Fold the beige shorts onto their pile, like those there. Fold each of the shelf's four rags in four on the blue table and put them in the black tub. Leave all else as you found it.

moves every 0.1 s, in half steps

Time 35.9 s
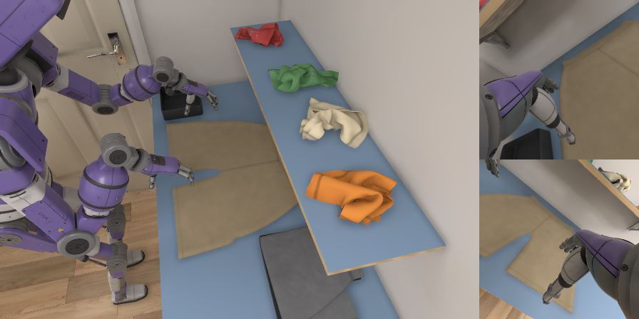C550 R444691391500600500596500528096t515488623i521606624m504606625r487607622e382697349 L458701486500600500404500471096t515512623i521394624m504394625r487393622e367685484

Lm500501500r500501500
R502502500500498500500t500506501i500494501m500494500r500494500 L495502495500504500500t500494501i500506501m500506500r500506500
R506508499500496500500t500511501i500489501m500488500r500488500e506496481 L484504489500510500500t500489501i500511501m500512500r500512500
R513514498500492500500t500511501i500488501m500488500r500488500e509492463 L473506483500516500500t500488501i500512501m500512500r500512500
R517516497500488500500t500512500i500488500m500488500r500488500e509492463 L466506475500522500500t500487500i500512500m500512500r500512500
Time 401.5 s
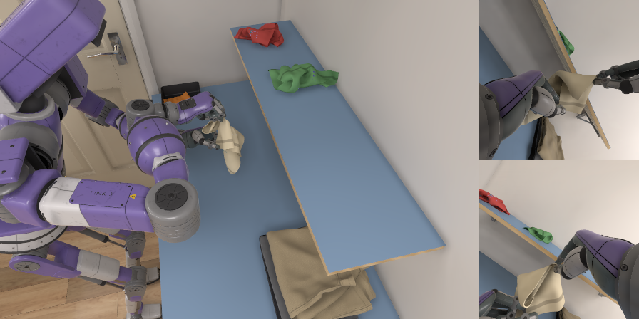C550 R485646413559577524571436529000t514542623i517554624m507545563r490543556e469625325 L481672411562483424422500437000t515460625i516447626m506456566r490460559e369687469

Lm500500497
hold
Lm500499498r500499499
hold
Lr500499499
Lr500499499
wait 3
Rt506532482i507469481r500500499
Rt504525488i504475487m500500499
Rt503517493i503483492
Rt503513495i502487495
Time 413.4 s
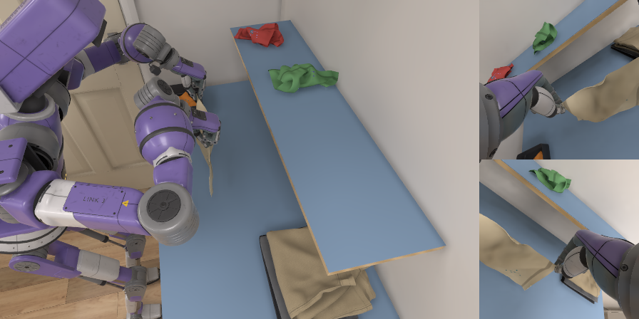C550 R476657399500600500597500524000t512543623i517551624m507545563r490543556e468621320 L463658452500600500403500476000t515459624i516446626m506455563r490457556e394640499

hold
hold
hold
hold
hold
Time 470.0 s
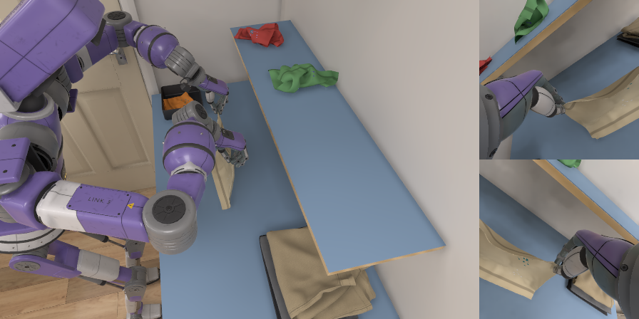C550 R492679402496600499597504524000t515541624i520553622m504550622r488560622e468627320 L479677456497600499403497476000t515459625i521449626m503453626r487453621e398624500

R535534509501500496500 L533534508501500496500
R533534508503500496500 L533532510501500496500
R533536506501500496500e500512510 L533534508501500496500e518510491
R533534508501500496500 L533534508501500496500e520508490
R535534509 L533534508
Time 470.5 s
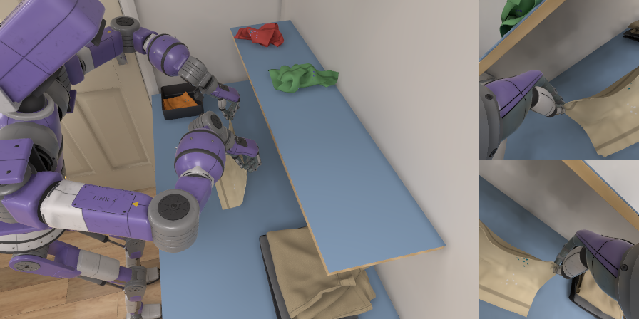C550 R501688404499600499597501524000t515541624i520553622m504550622r488560622e468631323 L489687459500600500403499476000t515459625i521449626m503453626r487453621e404628497

R535536509 L533536508
R533536508 L533534508
R531536508 L531534508
R529534506 L529534507
R527530507 L528530505
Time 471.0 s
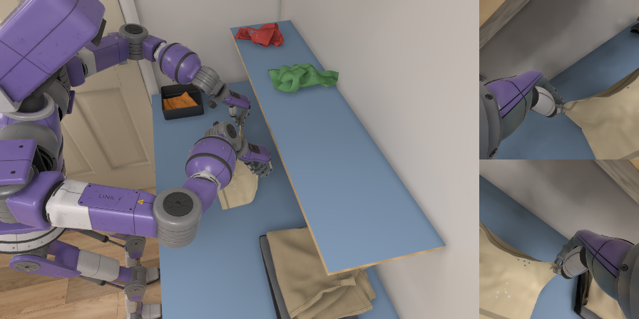C550 R511698406499600500597501524000t515541624i520553622m504550622r488560622e467637328 L498696461500600500403500476000t515459625i521449626m503453626r487453621e410633493

R521526506 L521524506
R516518503 L513516505
R508508501 L508508501
hold
L500500500
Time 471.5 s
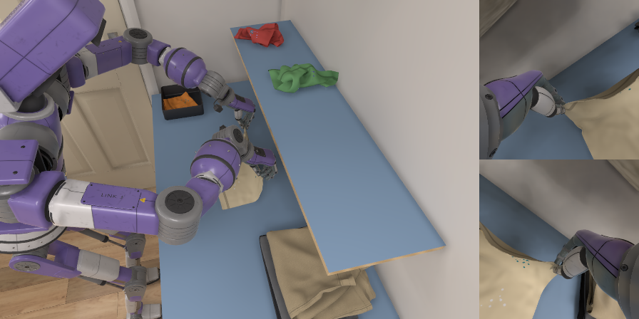C550 R514702407500600500597500524000t515541624i520553622m504550622r488560622e467639331 L501700462500600500403500476000t515459625i521449626m503453626r487453621e412635491

hold
hold
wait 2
R495500495 L492500499500500498500
R487502492500498500500 L482500499501498496500
R478502488500496500500e500494480 L472502497501496496500
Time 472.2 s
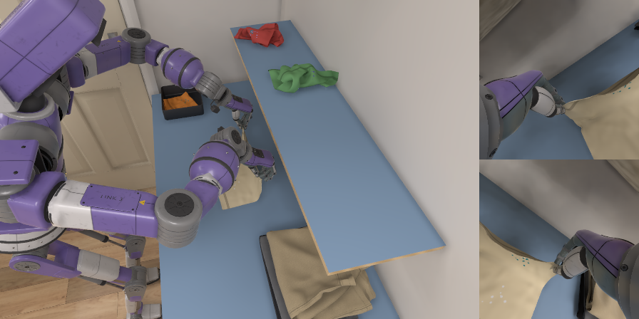C550 R512703406500600500597500525000t515541624i520553622m504550622r488560622e467639329 L499700461502600500403502475000t515459625i521449626m503453626r487453621e410635492

R472502485500496500500 L466504496501496496500
R470502484 L461504493501496494500
R466508484500498500500 L457508492501496492500e470502517
R466510486500498502500 L459510490503498493500
R466514486 L459514488503500493500
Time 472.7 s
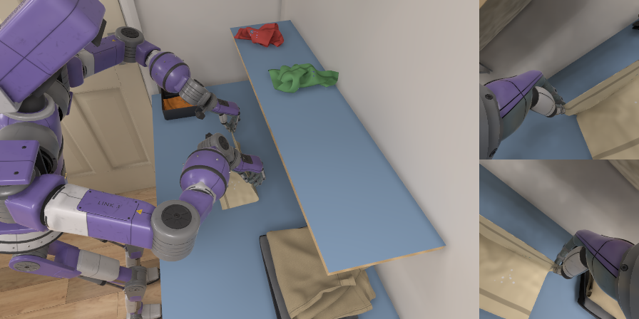C550 R503704402499600500596501527000t515541624i520553622m504550622r488560622e466640322 L488702459508600502404509473000t515459625i521449626m503453626r487453621e403636496

R470516486 L461518491501500492500
R470520488500500502500 L463522491501500492500
R470524488e496506489 L463524491503500493500
R472524489499500504500 L465524491503500493500
R474524489 L467526490501500492500
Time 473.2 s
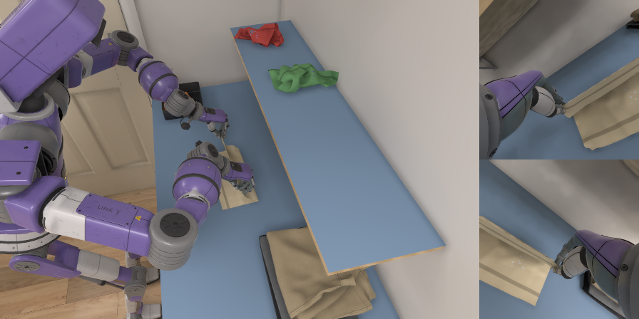C550 R495710399498600500596502527000t515541624i520553622m504550622r488560622e465642319 L478708457516599504405517473000t515459625i521449626m503453626r487453621e396640498

R473528491497500504500 L469530490501500492500
R475530491 L469532492501500492500
R477530492500500502500 L472534495503500493500
R477530492499500504500 L473536493503500493500
R477532492 L473534491501500492500e491516496
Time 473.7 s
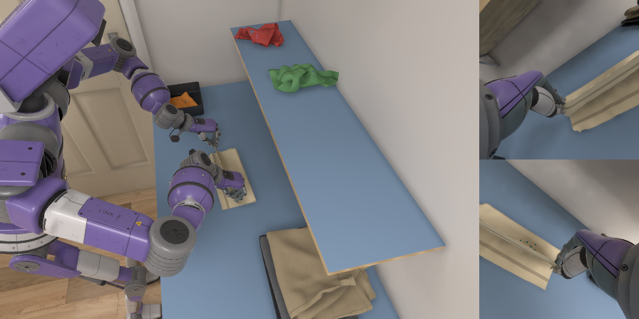C550 R488718397495600498596505527000t515541624i520553622m504550622r488560622e463647318 L471717454524597507407524474000t515459625i521449626m503453626r487453621e391646498

R481530492500500502500 L477532494501500494500
R483528493500500502500 L478532496503500494500
R489522494500500502500 L484526497503500494500
R491516496 L488518498501500496500
R496508497 L494510499500500498500
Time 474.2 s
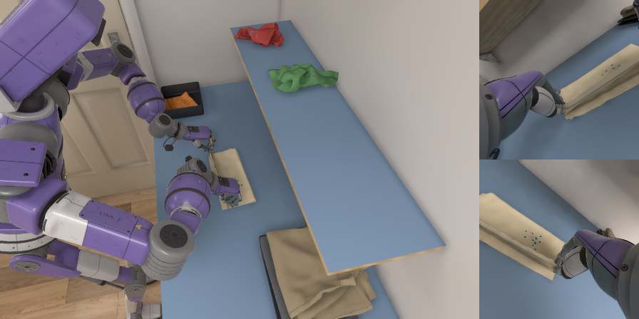C550 R484724395494600498596507527000t515541624i520553622m504550622r488560622e461651317 L466724453528596508408529474000t515459625i521449626m503453626r487453621e389650497

L498504502
hold
hold
R498502498500500498500 L498502502
R496504497501500496500 L496506499500500498500
R493508497501500492500 L494510499501500496500
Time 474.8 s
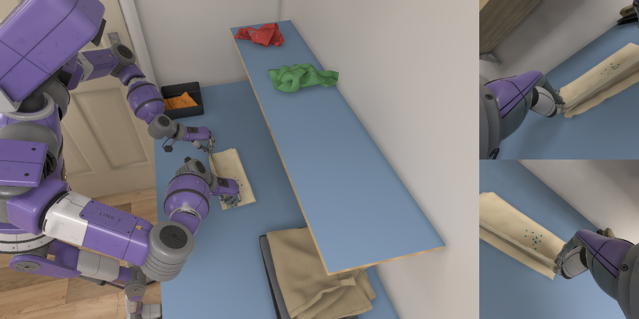C550 R484725395495600499596505527000t515541624i520553622m504550622r488560622e461651317 L466725453529595508408530474000t515459625i521449626m503453626r487453621e388651496

R491510494502500490500 L490512498501500496500
R487512493504500489500 L488514498501500496500
R487510495505500487500e493512495 L486514497503500494500
R487512495505500487500e493512497 L486512497503500494500
R487510495503500486500 L488512498501500494500
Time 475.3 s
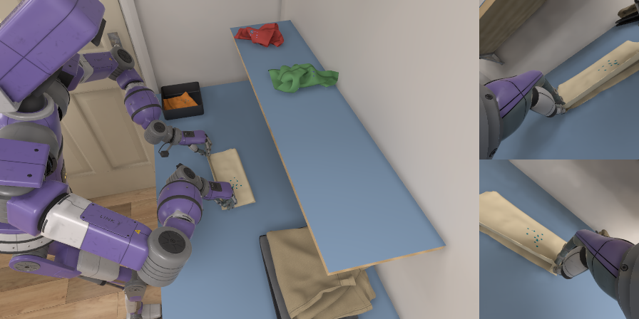C550 R481728394506600502596494527000t515541624i520553622m504550622r488560622e458655315 L463728452533594509410534474000t515459625i521449626m503453626r487453621e387654496

R489508496502500490500 L492508499501500494500
R493506497503500494500 L494506499
R496504497503500496500 L496504499502500498500
R498502500500500498500
hold
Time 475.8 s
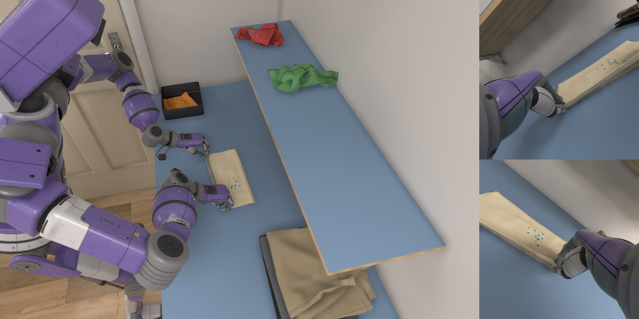C550 R479729394512599503596488527000t515541624i520553622m504550622r488560622e457657315 L461729451536593510411537475000t515459625i521449626m503453626r487453621e386656495

hold
Rt500493501i502507504m500511504 Lt502483494
Rt500485501i502514504m500519504r500506500 Lt501490496i500504498m501499499r500495501
Rt500483500i502518504m501522503r500507500 Lt501503498i500493500m500488500r500489501
Rt500490500i501509501m500510501 Lt500512500i500491499m500483500r499484501
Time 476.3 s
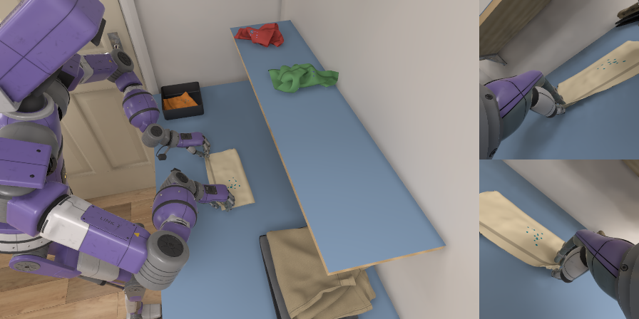C550 R480729394512599503596488527022t515529625i521566626m504567626r488565622e457657315 L461729452536593510411537475000t515459624i522447626m504449625r487448622e386656495

Rt500498500i500501500m500500499 Lt500514500i499484500m501483500r500489500
Rt500502500i499497499 Lt500512501i500488500m501490500r500491499
Lt500505500i500494500m501496500r501494499
Rm500499500 L500500500t500503500r500496500
Lt500503500m500501500
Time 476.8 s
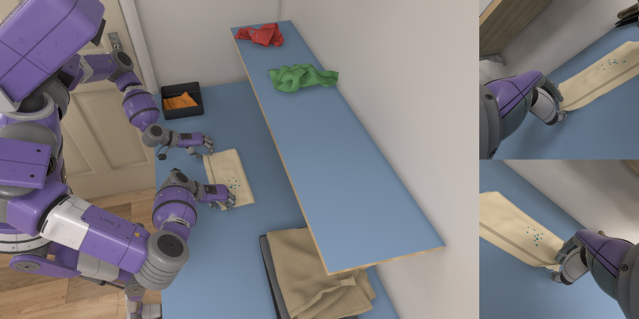C550 R479729394512599503596488527024t515527624i521566626m504567625r488567622e457657315 L461729452536593510411537475023t515472624i521433625m504433625r487433621e386656495

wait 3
Lt500502501
hold
hold
Lt500503501
hold
hold
R498486498t500499500i500502500m500501500r500501500 L486496499500500502500t500505500i500499500m500498500r500499500
R496474497500496500500 L474486497499502504500
R497468495498486500500 L483470495499510506500t500502500
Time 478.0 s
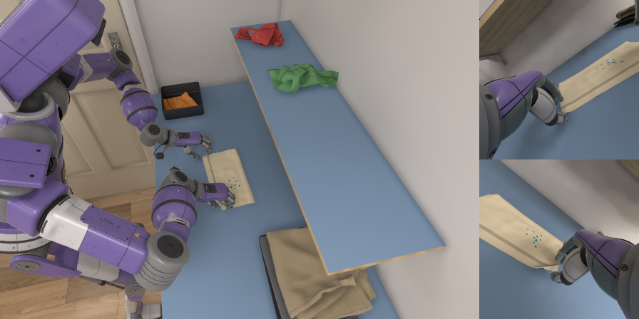C550 R479726394512599504595488528026t515526624i521568626m504567625r488568622e457656313 L459728451535593510410536475028t515476625i521433625m504433625r487432622e384654496

R497470493496478499500 L499456494500520510500t500499500r500499500
R497476493496472501500e510464478 L510448490502526513500t500498500e500452520
R499482494496468501500 L515452485504530511500e505454517
R499488494496468499500 L520464479504532509500t500499500
R499490496496468499500 L523476476505532507500
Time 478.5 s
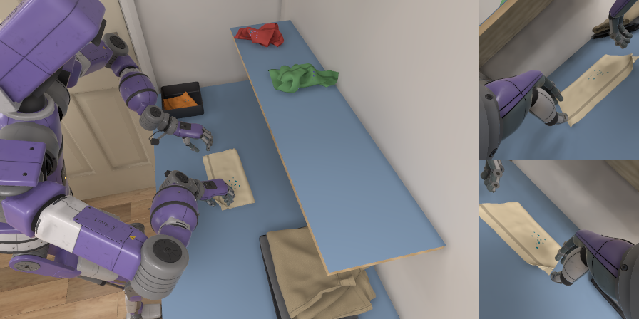C550 R478720392511599503584489553026t515526624i521568626m504568625r488568622e459647307 L461716448527596505404527499028t515475625i521433625m504432625r487432622e384643501

R499494496494468499500 L530486471505532505500
R500494498494468497500 L538488469506534503500
R501496496496468497500 L543488467506534503500
R501498496496468497500 L545490464506532503500
R501498496494468497500e507470495 L548492462507532503500e562478483
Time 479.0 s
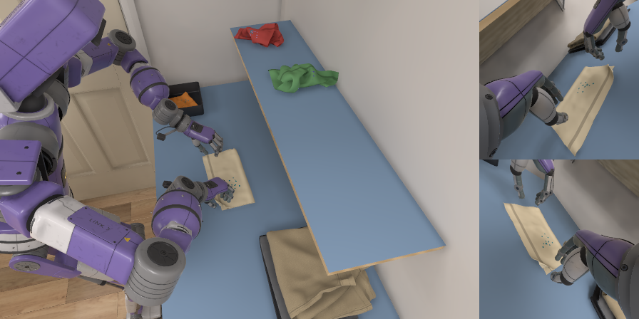C550 R478719391513599502564490576026t515526624i521568626m504568625r488568622e459641303 L471713439525597502408523531027t515475625i521433625m504432625r487431622e394640499

R500498498494468499500 L550492461507532505500
R500498498496468499500 L552494459505532505500
R498498498496468497500 L549498456506532503500
R498500498496468497500 L547498456506532503500
R500500500496468497500 L545498457506532503500
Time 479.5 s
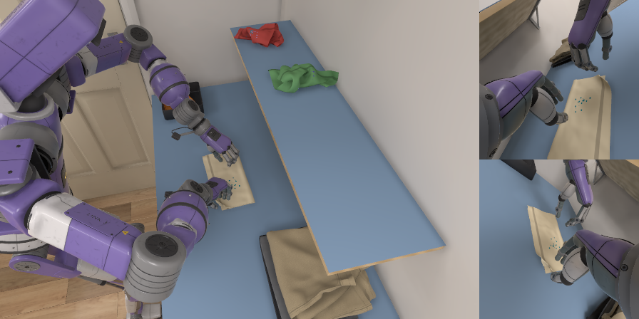C550 R478718390515599502538493592026t515526624i521568626m504568625r488568622e461633303 L484712427521598501421517559027t515475625i521433625m504432625r487431622e413632491

R504500503496468497500 L543504455506532501500
R506502503496468497500 L543510455506532499500
R505504505497468495500 L546514452506534499500
R507506505499468496500 L546518452506532499500
R511508506498468498500 L544522451506532499500
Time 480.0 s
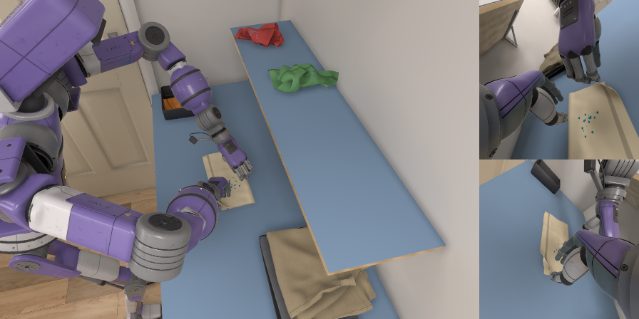C550 R480719392518598504507494600026t515526624i521568626m504568625r488568622e465625309 L496715414522598500443512581027t515475625i521433625m504432625r487431622e433622472

R513510507496470497500 L539526452506532499500
R513510508497470495500 L535526454507530497500e543506410
R511512508498472498500 L526528456504526499500e527526430
R509518508498478498500 L517530464504522501500e518532446
R507520507498486500500 L511528474502516500500e509532463
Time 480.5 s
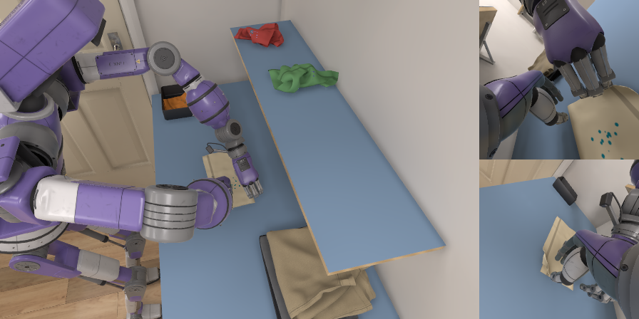C550 R483723394520598508481496598026t515526624i521568626m504568625r488568622e468619321 L505722402522597499467508594027t515475625i521433625m504432625r487431622e444624450

R503514505500492500500 L505518487502508500500e503522482
R502504502 Le501506496
hold
hold
hold
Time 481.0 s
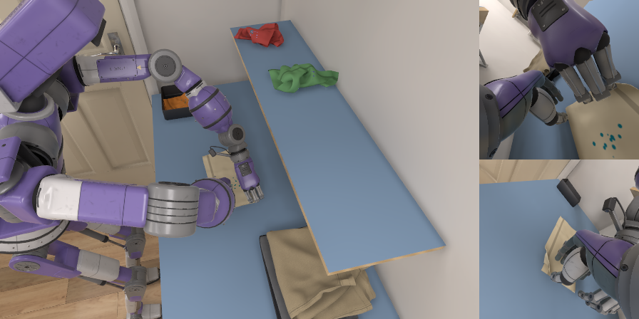C550 R483725394520598508477496597026t515526624i521568626m504568625r488568622e468620323 L506725400522598499470507595027t515475625i521433625m504432625r487431622e444627447

hold
R502502500 L500502500
R504506501 L502506498
R504510501 L502510498
R506512501 L500514500
R504514501 L500514500e497522506
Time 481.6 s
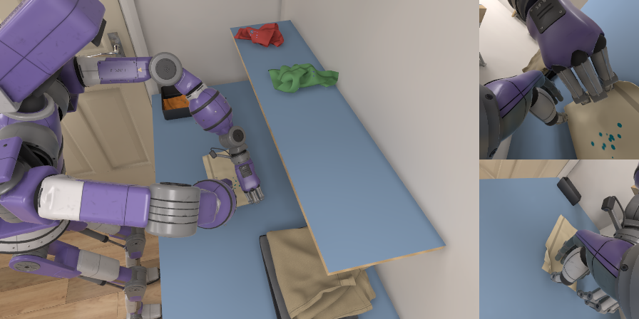C550 R484727394520598508477496597026t515526624i521568626m504568625r488568622e469622324 L506727400522598499470507595027t515475625i521433625m504432625r487431622e444629447

R504514501 L500516500
R502514502 L502516502
R500514502 L500514500
R500512500 L500510498
R500508500 L500508500
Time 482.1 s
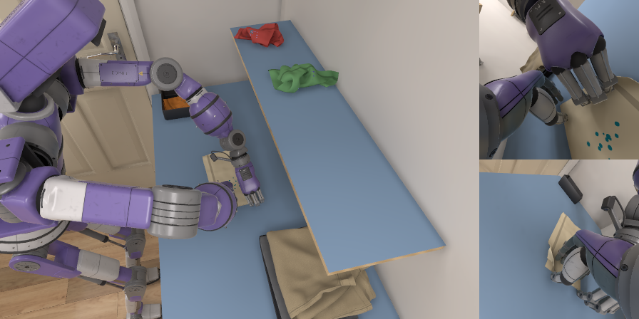C550 R485730395520598508477496597026t515526624i521568626m504568625r488568622e468625325 L506730400522598499470508595027t515475625i521433625m504432625r487431622e443633447

R500504500
hold
hold
Rt501509500i501492500m500491500r500492500
hold
Ri500492500
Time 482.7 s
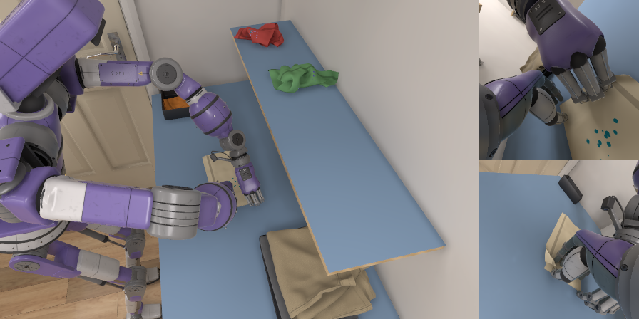C550 R485730395520598509477496597012t516533624i521562626m504560625r488561622e468626325 L506730400522598499470507595027t515474625i521433625m504432625r487431622e443633447

Ri500495500
hold
Lt501500499
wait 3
Lt501500501
hold
hold
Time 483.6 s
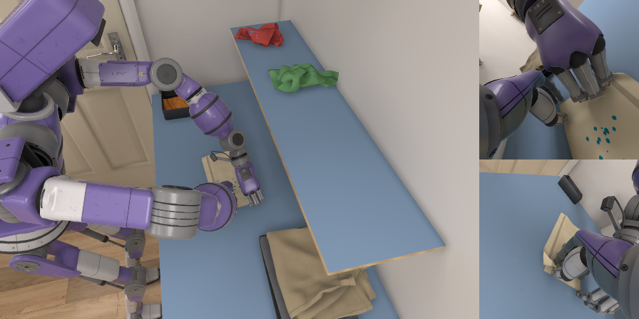C550 R485730395520598509477496597009t516535624i521559626m504559625r488560622e468626325 L506730400522598499470507595027t515474624i521433625m504432625r487431622e443633447

Lt501495500i500507500m500507500r500507500
Lt501491500i500508500m500509500r500508500
Li500508500m500508500
hold
hold
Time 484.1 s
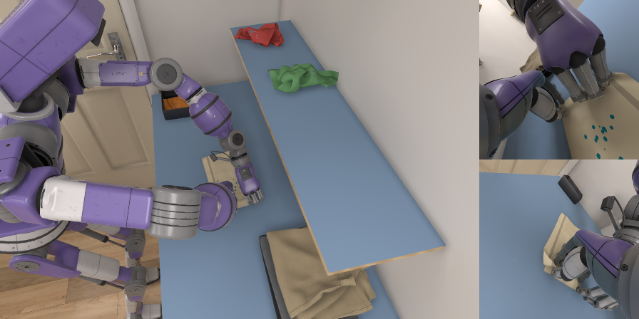C550 R485730395520598509477496597009t516535624i521559626m504559625r488560622e468626325 L506730400522598499470507595010t515466624i521441625m504441625r487439622e443633447

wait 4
Rt502516496i499488495m500496500
hold
Ri499490495
Ri500491495
Ri500490495
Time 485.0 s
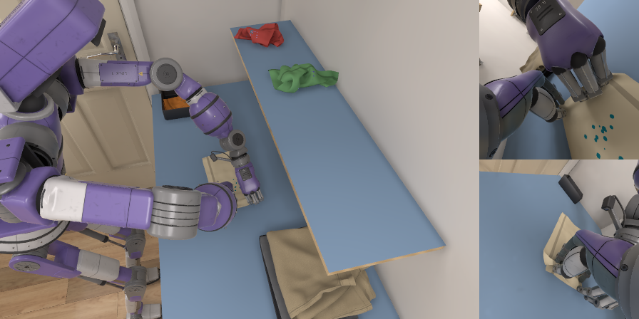C550 R485731395520598508477496597000t517542623i521554623m504555625r488560622e468626325 L506730400522598499470507595009t515466624i521442625m504441625r487439622e443633447

Ri499489495
Ri499489494
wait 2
Ri498489494 Lt501495500i500507499m500504500
Lt503484496i499513495
Ri499488494
Li500506497
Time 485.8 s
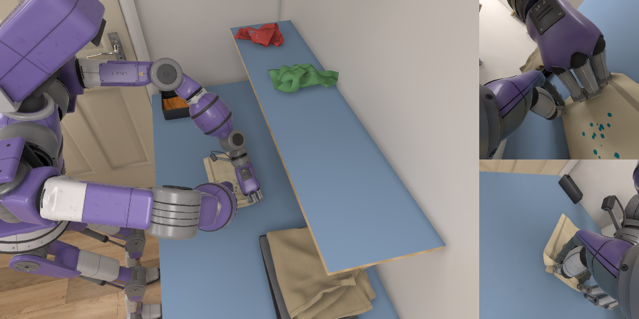C550 R485731395520598508477496597000t516542623i520553623m504555625r488560622e468626325 L506731400522598499470507595000t516460624i521446624m504445625r487439622e443634447

Li500508496
hold
Li499509495
Li499510495
hold
Li499511495
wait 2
R500498500
R498494502504500501500
